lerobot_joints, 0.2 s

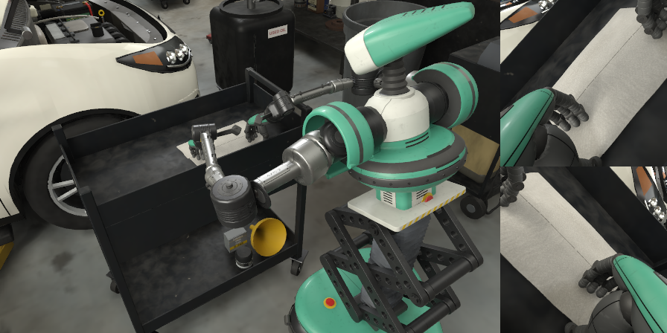R joints 95 -1 -89 90 42 -82 78, 499 185 785, 1 1 -100, 97 26 1, 50, tips 15 14 124, 21 79 125, 4 79 125, -12 80 122, -28 82 109. L joints -34 79 45 117 78 -50 5, 494 387 785, 2 0 -100, -96 26 -2, 50, tips 14 -14 124, 21 -79 126, 4 -79 125, -13 -80 122, -28 -82 109. Torso joints 131. Camera -521 812 1630, 67 -39 -63, -53 -85 -3
{"right_j1.pos": 94.8, "right_j2.pos": -1.2, "right_j3.pos": -88.8, "right_j4.pos": 89.8, "right_j5.pos": 41.8, "right_j6.pos": -82.4, "right_j7.pos": 78.1, "right_grip.pos": 52, "right_thumb_x.pos": 15.2, "right_thumb_y.pos": 14.4, "right_thumb_z.pos": 124.2, "right_index_x.pos": 21.0, "right_index_y.pos": 79.2, "right_index_z.pos": 125.3, "right_middle_x.pos": 4.0, "right_middle_y.pos": 79.5, "right_middle_z.pos": 125.1, "right_ring_x.pos": -12.5, "right_ring_y.pos": 79.8, "right_ring_z.pos": 121.6, "right_little_x.pos": -27.6, "right_little_y.pos": 81.6, "right_little_z.pos": 109.0, "left_j1.pos": -34.0, "left_j2.pos": 79.2, "left_j3.pos": 44.6, "left_j4.pos": 117.2, "left_j5.pos": 77.7, "left_j6.pos": -49.9, "left_j7.pos": 5.5, "left_grip.pos": 52, "left_thumb_x.pos": 14.4, "left_thumb_y.pos": -14.3, "left_thumb_z.pos": 124.3, "left_index_x.pos": 21.0, "left_index_y.pos": -78.9, "left_index_z.pos": 125.6, "left_middle_x.pos": 3.8, "left_middle_y.pos": -79.0, "left_middle_z.pos": 125.0, "left_ring_x.pos": -12.9, "left_ring_y.pos": -80.2, "left_ring_z.pos": 121.6, "left_little_x.pos": -27.9, "left_little_y.pos": -81.5, "left_little_z.pos": 109.5, "t1.pos": 130.8}

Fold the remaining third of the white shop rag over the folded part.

{"right_j1.pos": 94.8, "right_j2.pos": -1.4, "right_j3.pos": -89.0, "right_j4.pos": 89.4, "right_j5.pos": 41.8, "right_j6.pos": -82.2, "right_j7.pos": 78.0, "right_grip.pos": 42, "right_thumb_x.pos": 15.2, "right_thumb_y.pos": 18.9, "right_thumb_z.pos": 124.2, "right_index_x.pos": 21.0, "right_index_y.pos": 74.7, "right_index_z.pos": 125.3, "right_middle_x.pos": 4.0, "right_middle_y.pos": 75.2, "right_middle_z.pos": 125.2, "right_ring_x.pos": -12.5, "right_ring_y.pos": 75.3, "right_ring_z.pos": 121.6, "right_little_x.pos": -27.6, "right_little_y.pos": 75.2, "right_little_z.pos": 109.0, "left_j1.pos": -34.3, "left_j2.pos": 79.1, "left_j3.pos": 44.0, "left_j4.pos": 116.9, "left_j5.pos": 77.7, "left_j6.pos": -49.1, "left_j7.pos": 5.3, "left_grip.pos": 42, "left_thumb_x.pos": 15.3, "left_thumb_y.pos": -18.8, "left_thumb_z.pos": 124.6, "left_index_x.pos": 20.6, "left_index_y.pos": -74.0, "left_index_z.pos": 125.6, "left_middle_x.pos": 3.8, "left_middle_y.pos": -74.6, "left_middle_z.pos": 125.5, "left_ring_x.pos": -12.9, "left_ring_y.pos": -75.2, "left_ring_z.pos": 121.6, "left_little_x.pos": -27.9, "left_little_y.pos": -77.6, "left_little_z.pos": 109.4, "t1.pos": 130.1}
